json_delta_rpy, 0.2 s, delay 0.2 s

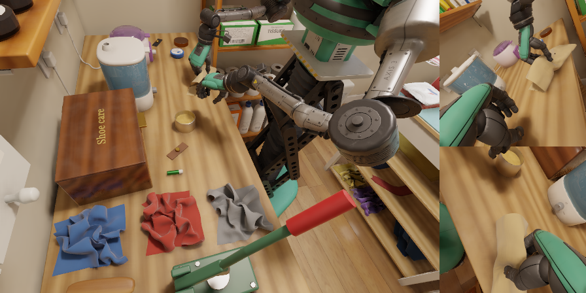R 307 -241 52, -32 -21 -92, 78 50 -38, 0, tips 16 40 123, 21 55 125, 4 51 126, -13 48 122, -28 50 109. L 330 -24 102, 14 -19 -97, -56 79 -24, 24, tips 15 -27 125, 21 -67 126, 4 -67 125, -13 -67 122, -27 -69 109. Base. Camera 492 596 614, -21 -59 -78, -97 22 10

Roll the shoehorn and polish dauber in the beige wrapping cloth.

{"right": {"position": {"x": 4.7, "y": 0.8, "z": -1.4}, "rotation": {"roll": 0.6, "pitch": -1.3, "yaw": 0.1}}}
